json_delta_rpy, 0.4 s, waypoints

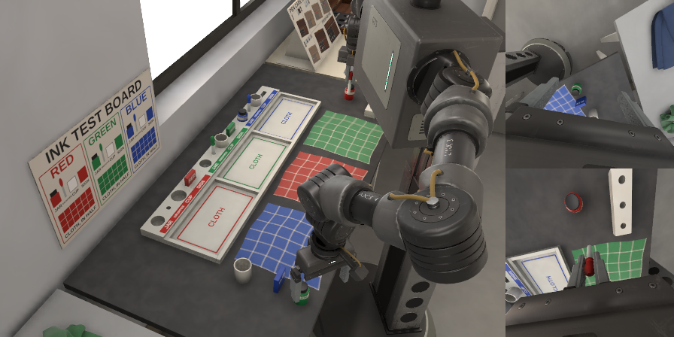R -3 -576 146, 0 0 -100, -86 50 0, 15. L 328 400 222, 0 0 -100, 94 33 0, 110. Base. Camera 535 998 1075, -8 -76 -65, -99 10 0

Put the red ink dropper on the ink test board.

{"right": {"position": {"x": 157.0, "y": 66.4, "z": 0.4}, "rotation": {"roll": 0.0, "pitch": -0.1, "yaw": 0.0}, "grip": 0.11}, "left": {"position": {"x": 0.2, "y": 0.3, "z": -0.3}}, "base": {"forward": 0.0, "left": -0.1, "turn_left": 0.0}}
